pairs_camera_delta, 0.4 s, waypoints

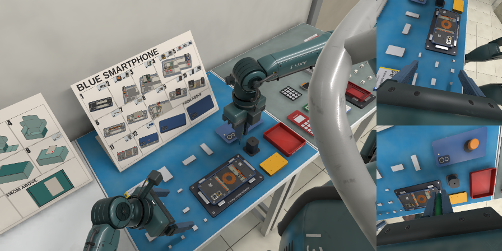R 153 20 777, 6 66 75, 81 -47 35, 12. L -31 214 695, 57 20 80, 59 58 -57, 100. Base. Camera 1525, -7 -66 -75

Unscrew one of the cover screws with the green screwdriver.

R: position x=-5 y=+5 z=-4 rotation rx=+0.6 ry=+6.3 rz=+7.1 grip=-12 | L: position x=+0 y=+0 z=+0 | base forward=+0 left=+0 turn_left=+0.0
